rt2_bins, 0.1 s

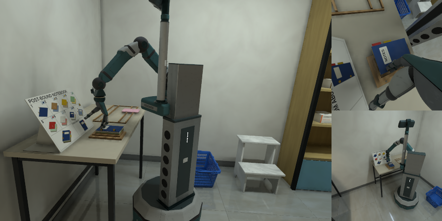R 128 530 91, 16 58 -80, -21 -77 -60, 93, tips 16 -8 124, 21 100 126, 4 101 125. Base. Camera -1004 956 477, 73 -64 -25, -65 -76 6

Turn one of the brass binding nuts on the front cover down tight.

0 133 125 128 127 128 92 6 128 128 128 128 128 128 128 128 128 128 128 128
